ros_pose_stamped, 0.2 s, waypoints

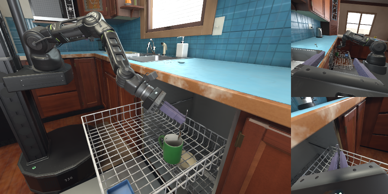R 465 -817 775, 52 -67 -52, -79 -61 0, 7. L 384 78 1077, 3 -98 -17, -99 -1 -14, 110. Camera 142 -1099 1031, 48 79 -38, 85 -52 -1
right_pose: {position: {x: 0.4649, y: -0.8171, z: 0.7752}, orientation: {x: 0.783, y: -0.386, z: 0.438, w: 0.213}}
right_gripper: {position: 0.0067}
left_pose: {position: {x: 0.3835, y: 0.0784, z: 1.0772}, orientation: {x: 0.511, y: -0.569, z: 0.493, w: 0.413}}
left_gripper: {position: 0.1100}

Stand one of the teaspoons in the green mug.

right_pose: {position: {x: 0.4649, y: -0.8129, z: 0.7505}, orientation: {x: 0.787, y: -0.382, z: 0.435, w: 0.212}}
right_gripper: {position: 0.0004}
left_pose: {position: {x: 0.3837, y: 0.0782, z: 1.0772}, orientation: {x: 0.511, y: -0.569, z: 0.493, w: 0.413}}
